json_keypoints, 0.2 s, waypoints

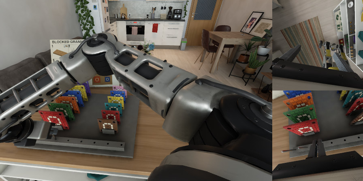R 511 -129 70, 30 -49 -82, -85 -52 0, 5. L 290 330 241, 0 0 -100, 0 -100 0, 110. Base. Head -53 34. Camera 93 -71 447, 49 -66 -56, -80 -60 0
{"right": {"points": [474.7, -70.2, 168.6, 521.4, -122.7, 70.4, 500.1, -135.7, 70.5]}, "left": {"points": [289.9, 329.8, 360.7, 290.1, 264.8, 240.7, 290.0, 394.8, 240.7]}, "base": [0.0, 0.0, 0.000], "head": [-0.932, 0.596]}

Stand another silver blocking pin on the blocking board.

{"right": {"points": [473.8, -72.2, 222.0, 518.5, -125.8, 123.9, 501.5, -136.3, 123.9]}, "left": {"points": [290.5, 329.2, 360.7, 290.6, 264.2, 240.7, 290.5, 394.2, 240.7]}, "base": [0.0, 0.0, 0.001], "head": [-0.930, 0.595]}
